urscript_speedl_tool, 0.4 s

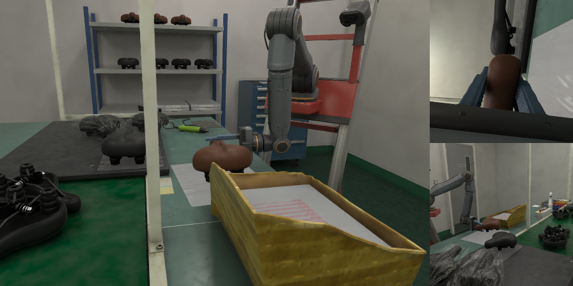R -17 323 1109, -100 6 -6, 6 100 -2, 47. Camera 423, 0 27 96, 100 -1 0

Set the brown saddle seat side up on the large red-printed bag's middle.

speedl(in_tool([0.001, 0.051, 0.004, -0.05, 0.01, -0.05]), a=5)
rq_move(180)
